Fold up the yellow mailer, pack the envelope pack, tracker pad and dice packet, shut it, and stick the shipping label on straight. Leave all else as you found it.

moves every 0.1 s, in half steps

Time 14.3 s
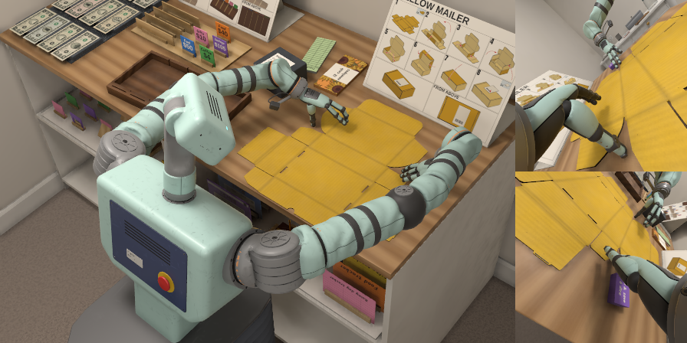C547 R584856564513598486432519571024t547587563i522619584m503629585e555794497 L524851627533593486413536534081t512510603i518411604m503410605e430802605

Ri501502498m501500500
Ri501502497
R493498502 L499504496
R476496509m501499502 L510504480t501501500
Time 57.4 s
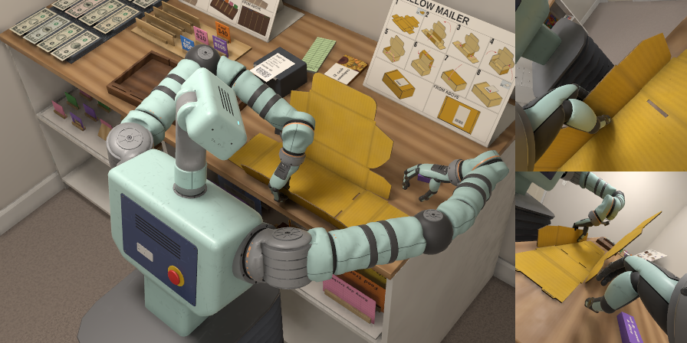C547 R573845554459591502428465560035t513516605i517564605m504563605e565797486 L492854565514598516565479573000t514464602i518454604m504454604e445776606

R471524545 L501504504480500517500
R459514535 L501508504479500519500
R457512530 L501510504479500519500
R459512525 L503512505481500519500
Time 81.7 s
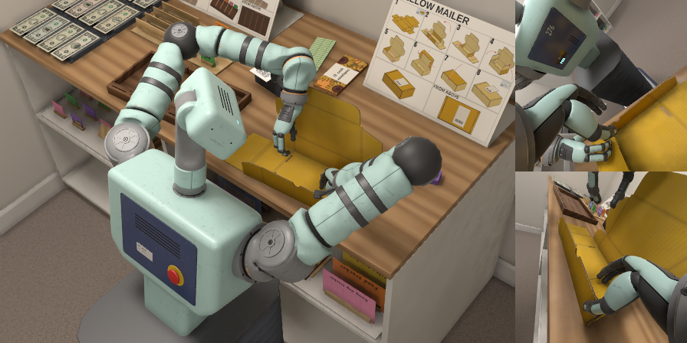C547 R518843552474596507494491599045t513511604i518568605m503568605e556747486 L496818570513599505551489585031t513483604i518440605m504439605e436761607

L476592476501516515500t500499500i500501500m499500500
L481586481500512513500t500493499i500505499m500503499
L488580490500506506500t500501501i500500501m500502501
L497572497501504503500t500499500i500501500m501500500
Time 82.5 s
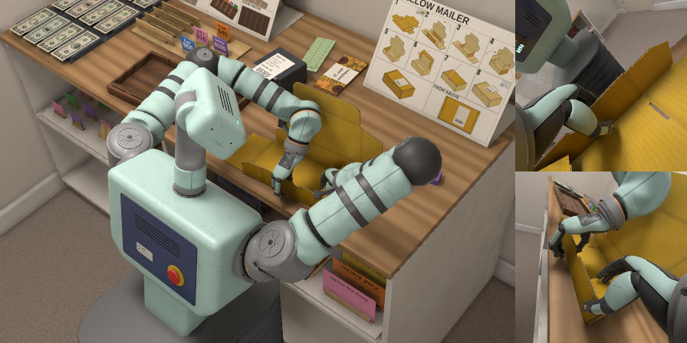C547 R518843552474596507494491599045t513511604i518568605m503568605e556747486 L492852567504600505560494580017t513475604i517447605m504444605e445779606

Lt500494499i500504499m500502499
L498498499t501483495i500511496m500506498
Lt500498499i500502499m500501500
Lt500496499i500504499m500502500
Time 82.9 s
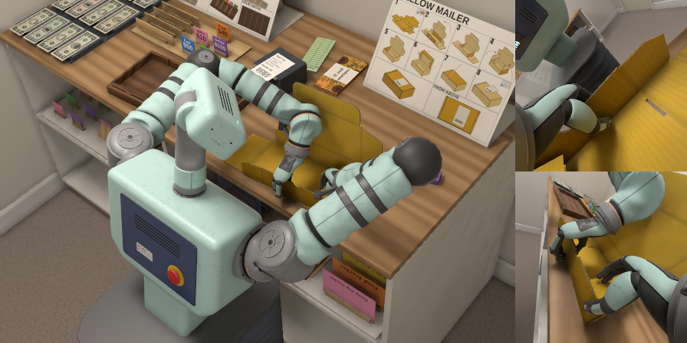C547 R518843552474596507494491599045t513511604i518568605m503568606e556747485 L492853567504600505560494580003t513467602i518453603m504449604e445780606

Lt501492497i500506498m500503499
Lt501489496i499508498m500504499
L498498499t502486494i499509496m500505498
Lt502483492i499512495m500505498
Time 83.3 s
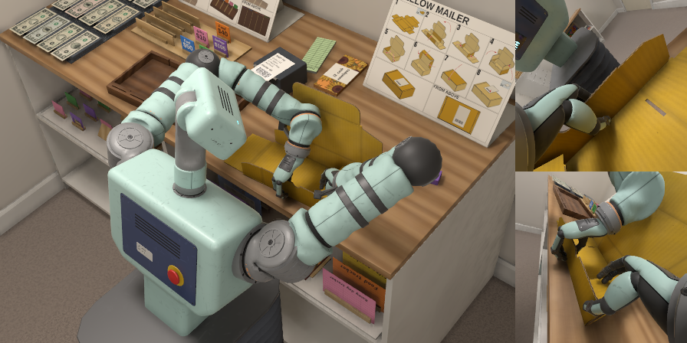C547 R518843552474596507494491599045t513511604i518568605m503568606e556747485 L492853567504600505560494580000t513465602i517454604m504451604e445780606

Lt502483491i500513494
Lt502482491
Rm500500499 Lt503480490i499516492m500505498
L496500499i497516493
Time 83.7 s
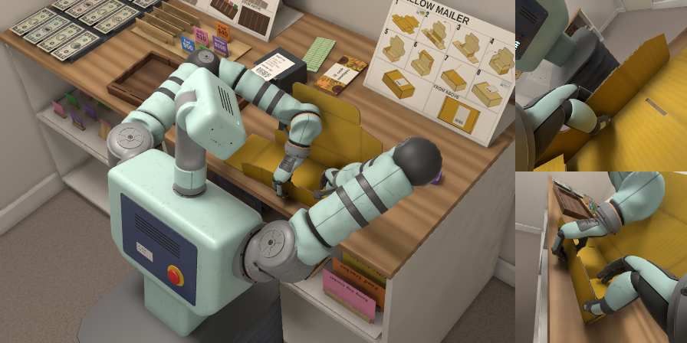C547 R518843552474596507494491599045t513511604i518568605m504568605e556747486 L492853567504600505560494580000t514465602i519455604m504454603e445780606

L496504499
L498508499499500502500t503479490
L500510500
Rm499500501 L501512498
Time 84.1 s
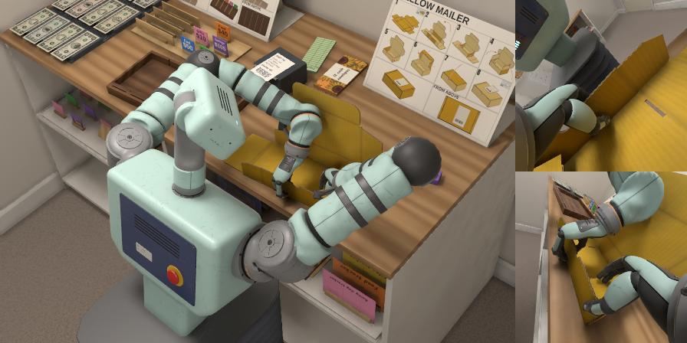C547 R517843552474596507494491599045t513511604i518568605m504568605e556747486 L492854567503600504560495580000t512465602i514455604m503454603e445780606

L501514498498500499500
L500514500
hold
hold
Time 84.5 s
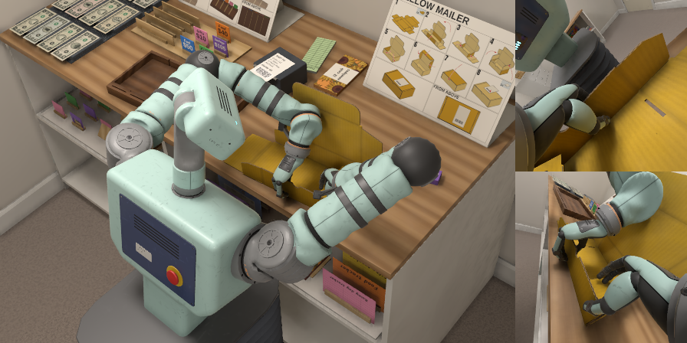C547 R517843552474596507494491599045t513511604i518568605m503568605e556747486 L492854567503600503560495580000t513465602i514455604m503454602e445781606

R506500494495492509500t500497500i500504500m500503500
R514500488491482514500i500503500
R519500485492474504500t500492500i500508500m500508500 L501514498
R516500488495470490500t500497500i500502500m500502500
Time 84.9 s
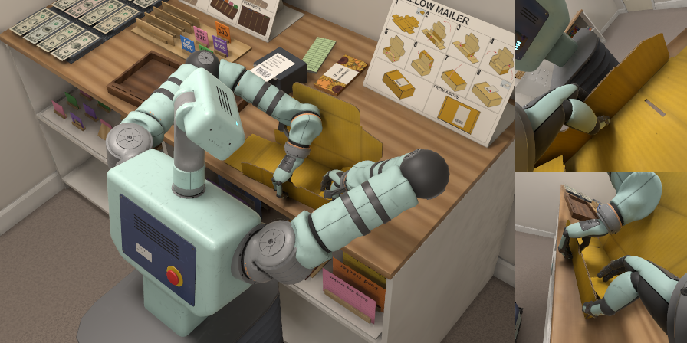C547 R520843550469595499482495598053t513507605i518572605m504575605e560751481 L492854567503600503560495580000t513465602i514455604m503454602e445781606

R513500494500470485500t500493500i500506500m500506500e506510494
R511500497507472485500t500497500i500503500m499503500e512522487
R510500501516476484500t500492500i500508500m499508500e513524485
R508500509522480484500t500497500i500503500m499503500e516530484
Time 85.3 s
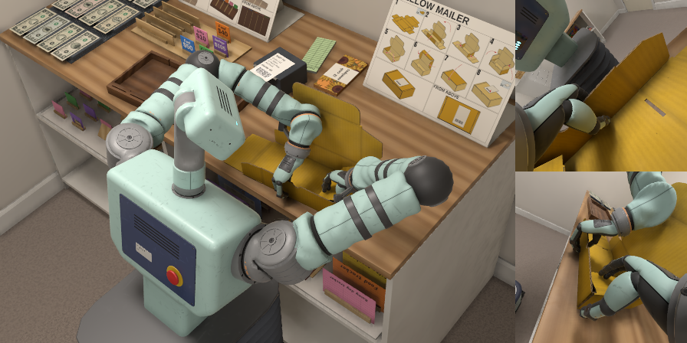C547 R523844549481598499460493592066t513501605i518578605m504582605e562754478 L492854567503600503560495580000t513465602i514455604m503454602e445781606

R507502511526482485500t500496500i500503500m499503500e516532482
R507502511526482485500t500501500i500499500m499499500e513530485
R505504510526482485500t500502500i500499500m500499500e514530483
R505504510526482485500t500509501i500494501m500497501e517538480
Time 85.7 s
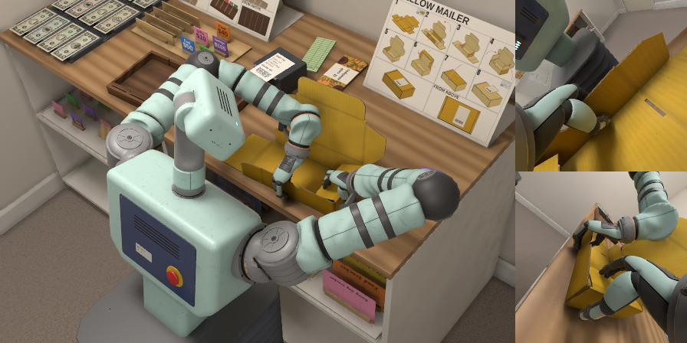C547 R524845552491598517446481582070t513499605i518580605m503584605e565761474 L492854567503600503560495580000t513465602i514455604m503454602e445781606

R505502510527482488500t500507501i500496501e516548476 Le506504495
R505504510527482488500t500506500i499495500m500497500e518558470
R505502510526482485500
R507506511526482485500
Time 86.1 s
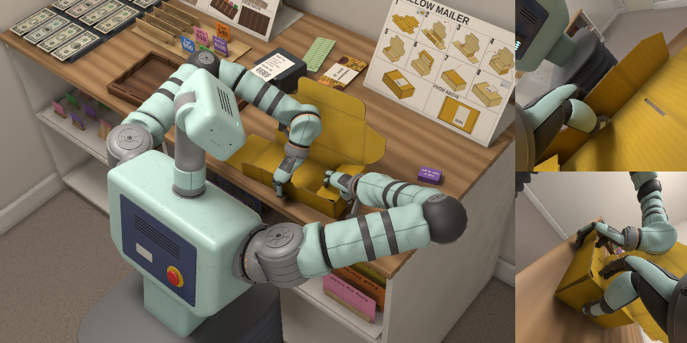C547 R526845555497594534435472570060t513506605i518576606m503581606e568771469 L492854567504600504560495580000t513465602i514455604m503454602e445781606

R510506514524484483500t500503500i500496500m500497500
R510510514521486479500t500504500i500495500m500496500
R508516519512492476500
R508520521503500472500t500504500i500494500m500497500e474398601
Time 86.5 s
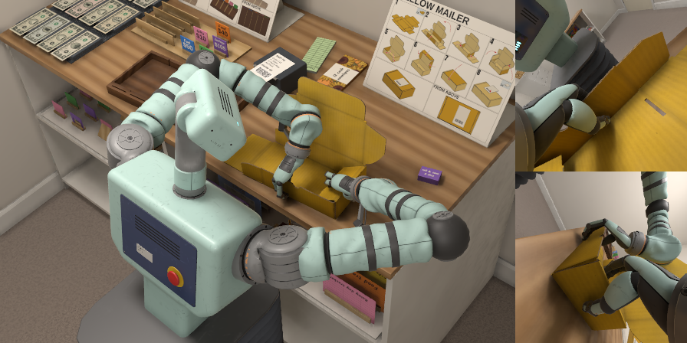C547 R528848559506587550422473557053t513510605i518574605m504577605e569777469 L492854567503600504560495580000t513465602i514455604m503454602e445780606

R512516514500504466500t500504499i500494500m500496500e453372621
R520512509496506465500e443398606 Le503508497
R518508502496506473500t500504500i500494500m500496500e457440570
R511506497495504482500t500504500i500493500m500496500e472468541
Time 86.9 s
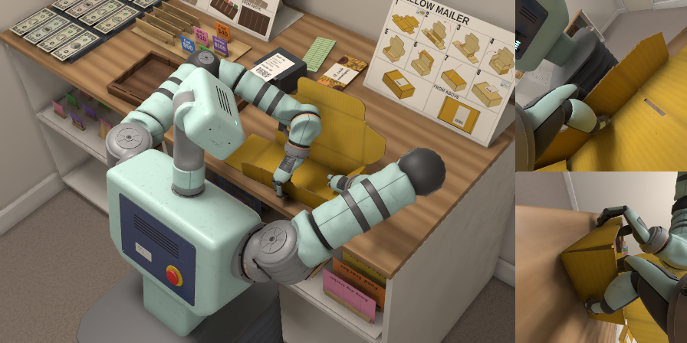C547 R532851561527583549420491559045t513514604i518571605m504573605e559756489 L492854567504600503560495580000t513465602i514455604m503454602e446780606

R507504498495504488500t500504500i500493500e481478527
R505502497497504491500t500504499i500493499m500496499
R503500497496504492500t500505499i499492499m500496499
R503500499495504494500t500506499i499492499m500496499
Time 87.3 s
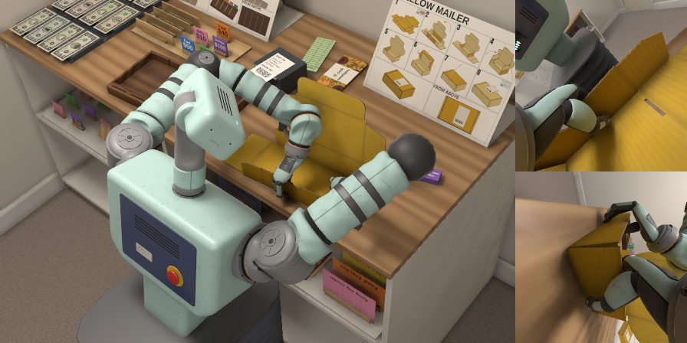C547 R533852561533582547420498561037t513518604i518567605m504569605e555752494 L492854567503600503560495580000t513465602i514455604m503454602e446780606

Rt500506499i499491499m500496500
R501498498499500497500t500506499i500491499m500496500
Rt501506499i500491499m500496500
Rt501507499i500489499m500496500
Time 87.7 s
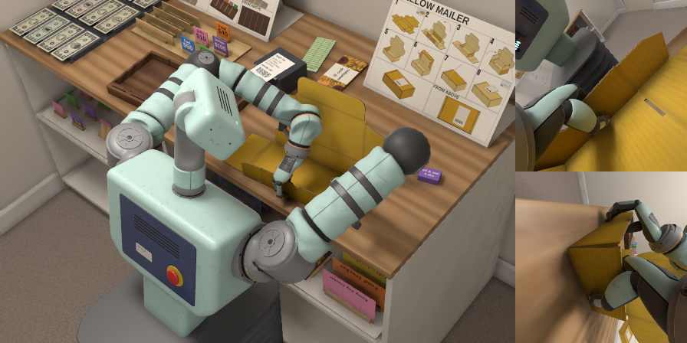C547 R534852561536582545421501561025t513526603i518563605m504563604e553751496 L492854567504600503560495580000t513465602i514455604m503454602e446780606

Rt501507498i500488498m500496499
R501500498501500503500t500508498i500487498m500496500e511514491
R501500498506500508500t500509497i499486497m500496499e532532466
R503498497512500514500t501511497i499485497e547552444
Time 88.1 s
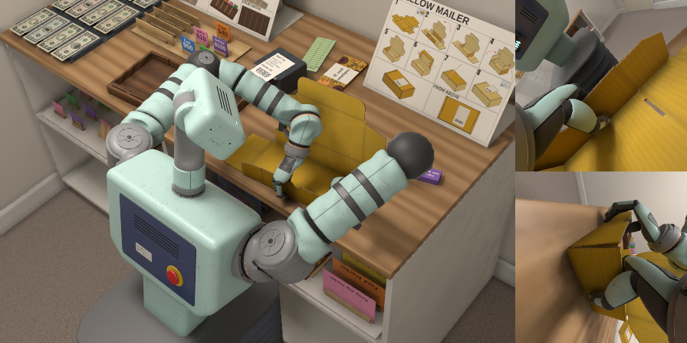C547 R533852561534582547421498561021t513527603i518561605m504560604e556753493 L492854567504600503560495580000t513465602i514455604m503454602e446780606

R503498497514500517500t501512496i499485496m500496499e550560436
R503496497514500517500t502513496i500484496
R503496499509500511500t502514495m500495499
R502496501503500503500t503515495i499483496m500494499
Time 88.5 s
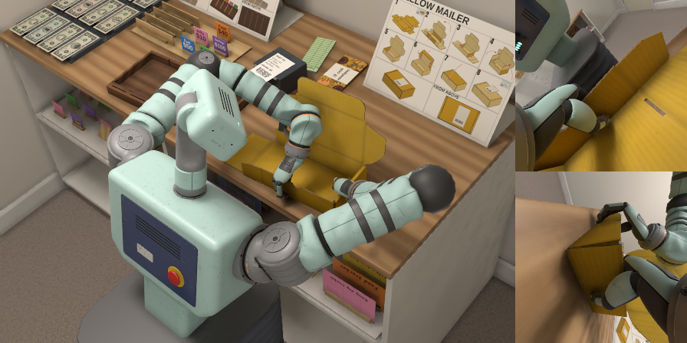C547 R534852561525581553422484561019t512528603i519560605m504560605e564763482 L492854567503600504560495580000t513465602i514455604m503454602e445781606

R497500501494500492500t503516494i498482495
R497502501486500483500t503517494i498481495m500493498
R497502501483500480500t503519493i499481494
R497504501481500479500t503520492i500480494
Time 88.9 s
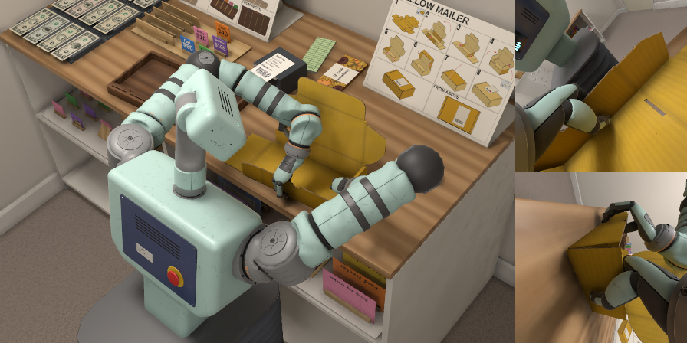C547 R533852561533582547421497561019t513528603i517559606m503558604e558755491 L492854567504600504560495580000t513465602i514455604m503454602e446781606

R499508502482500477500t503521491
R500510500483500480500t503523490i500480493e447466561
R503510499487500488500t503524489i500479493e469486536
Rt502525489e488500519
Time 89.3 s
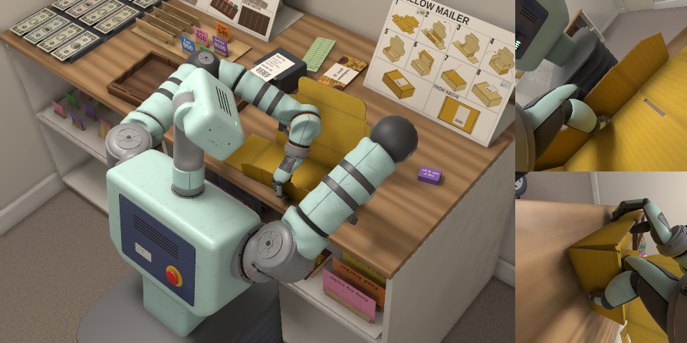C547 R533852561543581540421512560019t514527604i517559605m503557604e548747501 L492854567504600504560495580000t512465602i514455604m503454602e446780606

hold
hold
hold
Ri500484495
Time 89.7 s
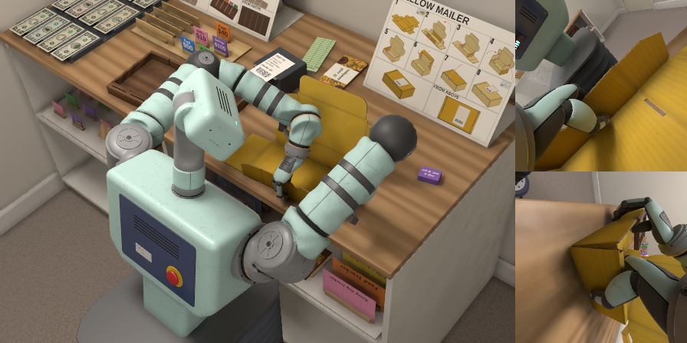C547 R534852561544581539422514561012t513529603i517554604m503554603e548747502 L492854567504600504560495580000t513465602i514455604m503454602e446780606

hold
hold
R498504499506500508500
R500502500515500518500
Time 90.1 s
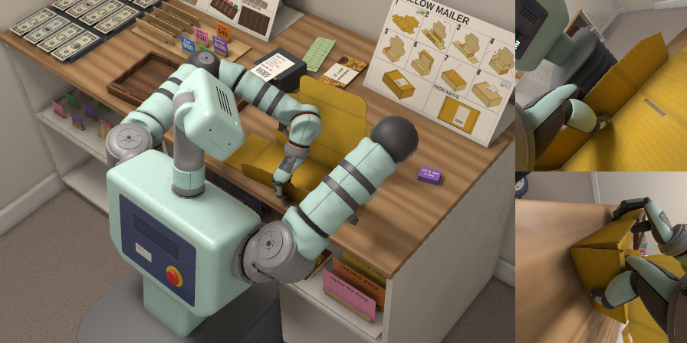C547 R534852561542581540421511561011t513529603i516553604m504553603e550748500 L492854567504600504560495580000t513465602i514455604m503454602e446780606

R501500498518500523500
R501498498517500524500t503522489i501488495
R500496500520500523500t503525489i501485495m500496500
R498494499520500523500e546580422
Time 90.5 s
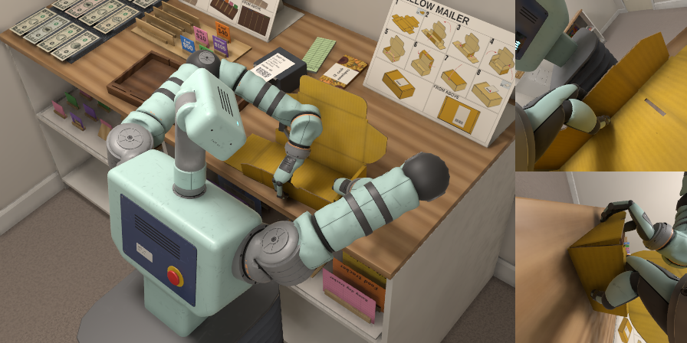C547 R534852560528581551422489562009t512531602i518552604m504554603e562761485 L492854567503600504560495580000t513464602i514455604m503454602e445780606

R498494499512500514500t504523489i499485495
Ri498487495
R492500504496498492500m500496498
R492504506486496483500
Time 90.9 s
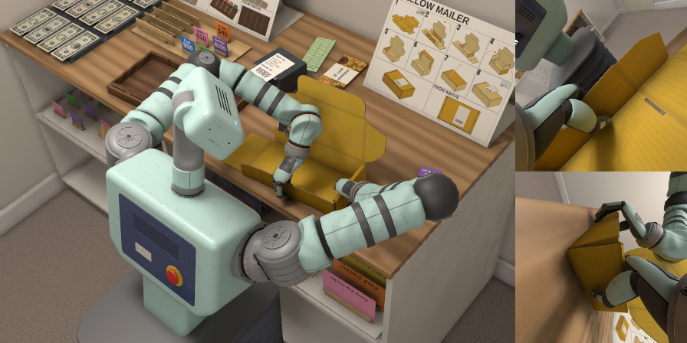C547 R534852560526581553423484561005t512533602i517550604m504552604e564764481 L492854567503600504560495580000t513464602i514455604m503454603e445780606

R490504505482498477500
R491502503483498476500m500497499
R491504503481498475500t505522489m500498500
R492506504480500477500m500499500
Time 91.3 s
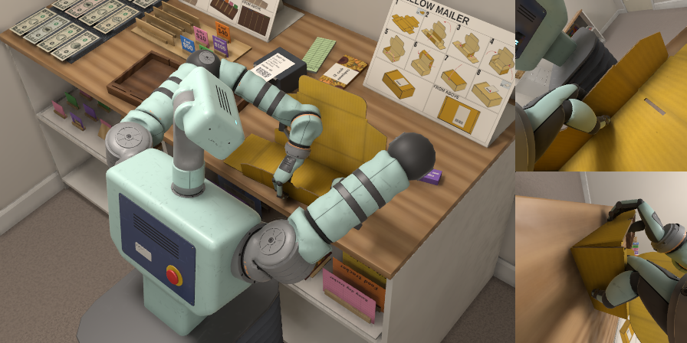C547 R534852560537581544421503561004t512533602i517549604m503551603e553751496 L492854567503600504560495580000t513464602i514455604m503454602e446780605

R495504503486500485500
hold
Rt505523488
hold
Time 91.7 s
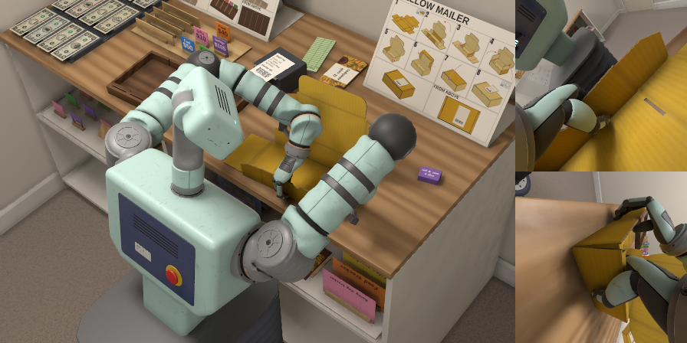C547 R534852561545581538422515561005t512533602i517549604m503550603e547747502 L492854567503600504560495580000t513464602i514455604m503454602e446780605

hold
R496512499506500506500t504519491i500489496m500501500
R496518499513500512500t504516493i501492497m500502501
R497522497514498515500t503512495m501500500
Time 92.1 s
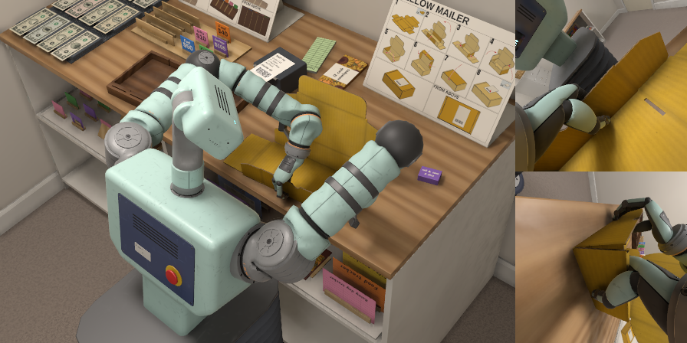C547 R534853560541581542422508562005t510532602i517549604m503551603e552750499 L492854567504600504560495580000t513464602i514455604m503454602e446780605

R499522497512498514500t504510496i500494498
R501522498508498509500t504510497m500500499
Rt504510497i500497499m499501500
Ri500498499
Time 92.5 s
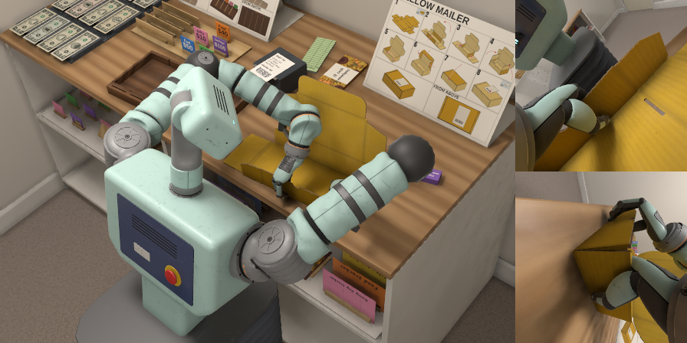C547 R533854561536582544422501563008t509529603i517546603m504551603e556755495 L492854567504600504560495580000t512465602i514455604m503454602e446780605

Rt505510498m500501501
Ri500499500
Rm500501500
Rt504509497
Rt504511496i500498499 Lt503484492i502513494m500503499
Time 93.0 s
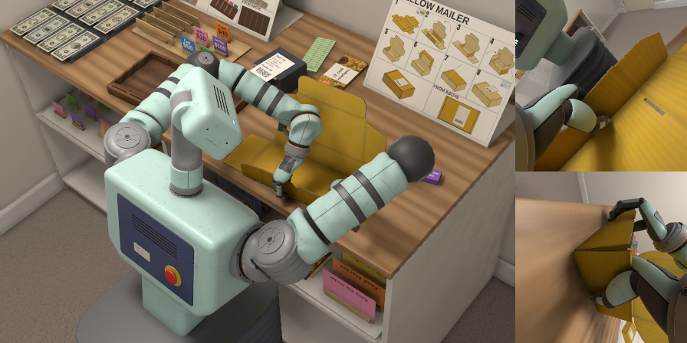C547 R533854561536582544422501563008t510529604i517546603m503553604e556755495 L492854567504600504560495580000t512465602i514455604m503454602e446780605

R503514497t504513495i500497499m500499500 L498506499t501494498i501504499m500501500
R503510497t503511497 L500502500t500501500i500499500m500499500
R503506499t501503499i500499500 L501500498t500501500i500498500m500498500
R503504499t500499500i500501500m500501500 L501496498t500499500i500501500m500500499
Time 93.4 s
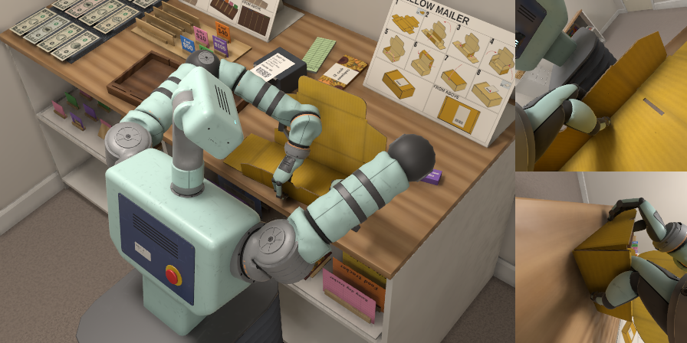C547 R534854561536582544422501562008t510529603i517547604m503552604e556754495 L492854567503600503560495580001t512467603i514453604m503453603e446780605

R503500499t500498500i500501500m500503500 L501490498t501500500i500500499m500499500
R501492498505498504500t500497500i500502500m500504500 L499484497t500502500i499498500m500497500
R501464498501498515500t500497500i500502500m500504500 L497464497500498500500t501512500i500489500m500490501
R503432497498500527500t500494500i500506500m500505500 L494440494502496501500t501508501i502493501m500495502
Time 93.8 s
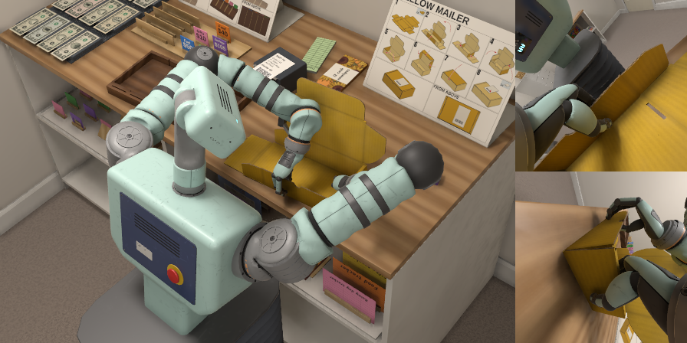C547 R534849561529585545422494562015t510525603i517550604m503556604e558754489 L492848567503600504559495580012t513472603i514448604m503447603e445777606

R502420494495498530500t501494501i500508501m500504501 L494424492505496497500t500510501i502492501m500492502
R500426494489494528500t502495501m500502501 L492420493506496495500t500505501i503496500
R501444490486484519500i500505501e528552433 L482436509501486498500t500508501i502493501m500492501
R497464489483472507500m500500501 L475458526496472501500i502494500
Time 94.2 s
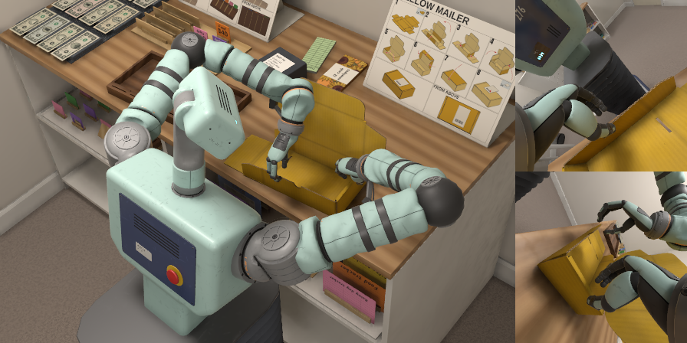C547 R534835558512592538418487556026t512520604i517557605m503559605e565759471 L489833568505600507551492585028t513481604i517440605m503440605e438767607

R491476489482468503500t501499500i501502501 L472476535493466502500
R487482489483466501500t501500500e509536505 L469486538491464503500i501499500m501499500
R487482488481466500500e509538511 L469488536491464503500t500501500i500499500
R490484486481468500500e507534519 L470490535491464503500t500501500
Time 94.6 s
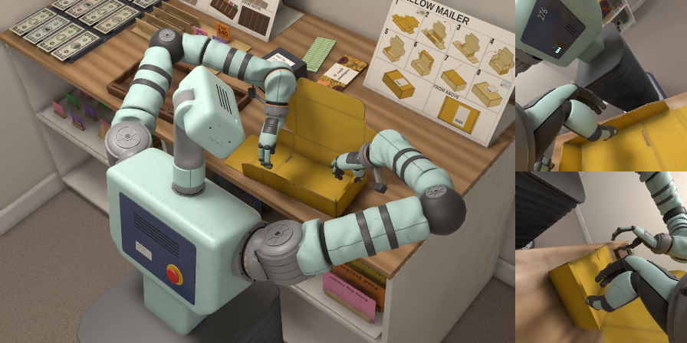C547 R532831556503596526406494535027t513520604i518559606m503559605e567766470 L483829576503600501526498597033t513484605i518438605m504437605e424767612

R490484486484468499500e502522526 L471488533491464501500
R487488488484466499500e500518534 L471490533491464501500
R484488491484466497500e499522537 L471492537491466503500
R483492493486466498500e497522541 L473494540489466503500
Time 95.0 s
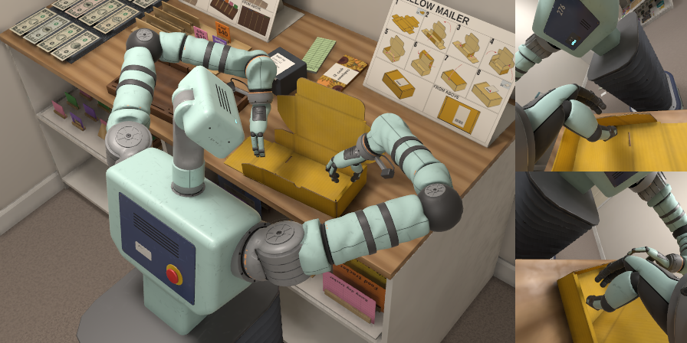C547 R530829553500599516401498513027t513520604i518559606m503559605e567770476 L477828582502600495502505600034t513484605i517437605m504437605e410768615

R483496495489464496500 L476496543489464503500
R480498496489464496500 L481500546489466503500m500499500
R478498497490464497500e489512547 L484504550489466503500
R476502497493464496500 L487508553487466502500
